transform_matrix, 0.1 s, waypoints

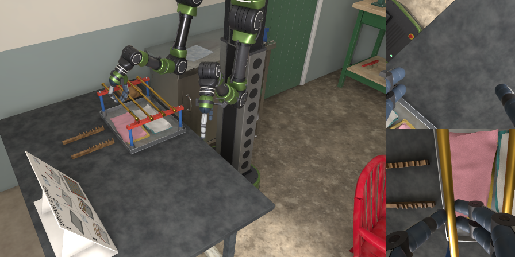R 588 -105 996, 13 0 -99, -99 0 -13, 6, tips 0 -12 145, 12 12 147, -12 11 147. L 404 374 1047, 0 0 -100, 71 71 0, 113, tips 0 66 146, 12 -64 146, -12 -64 147. Base. Camera 1105 1302 1918, -45 -66 -61, -82 57 0
right matrix: 0.001 -0.992 0.130 0.588 -1.000 0.000 0.004 -0.105 -0.004 -0.130 -0.992 0.996; gripper: 0.006; thumb: 0.000 -0.012 0.145; index: 0.012 0.012 0.147; middle: -0.012 0.011 0.147
left matrix: -0.705 0.709 -0.001 0.404 0.709 0.705 0.003 0.374 0.003 0.001 -1.000 1.047; gripper: 0.113; thumb: 0.000 0.066 0.146; index: 0.012 -0.064 0.146; middle: -0.012 -0.064 0.147
base: 0.000 0.000 0.000

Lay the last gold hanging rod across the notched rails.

right matrix: 0.001 -0.992 0.128 0.575 -1.000 0.000 0.004 -0.105 -0.004 -0.128 -0.992 0.987; gripper: 0.000; thumb: 0.000 0.002 0.140; index: 0.012 -0.001 0.141; middle: -0.012 -0.003 0.141
left matrix: -0.705 0.709 0.006 0.404 0.709 0.705 -0.004 0.375 -0.006 0.001 -1.000 1.048; thumb: 0.000 0.065 0.146; index: 0.012 -0.064 0.147
